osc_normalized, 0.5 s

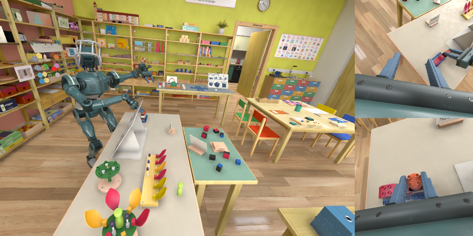R 556 159 105, 58 49 -65, 64 -77 -1, 30. L 415 410 330, 74 -11 -67, -15 -99 -1, 56. Base. Camera 1546 -736 695, -49 75 -44, 81 58 9

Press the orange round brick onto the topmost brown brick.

[0.003, -0.001, -0.098, -0.034, 0.030, 0.003, 1.00, 0.000, 0.000, 0.000, 0.000, 0.000, 0.000, -0.01, 0.000, 0.000, 0.000]
